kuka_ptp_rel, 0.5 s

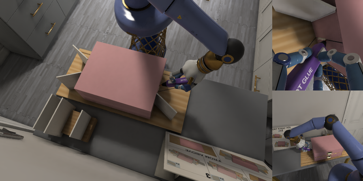R joints -23 57 53 80 -60 91 -146, 429 333 150, 17 -44 -88, -65 -72 23, 20, tips 0 -20 148, 9 5 139, -20 13 145. Torso joints 578. Base. Camera 756 323 807, -32 -18 -93, -40 92 -4

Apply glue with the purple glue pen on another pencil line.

PTP_REL {A1 0.54, A2 -2.30, A3 2.06, A4 -1.73, A5 1.14, A6 3.49, A7 -1.95}
GRIP(5.0)
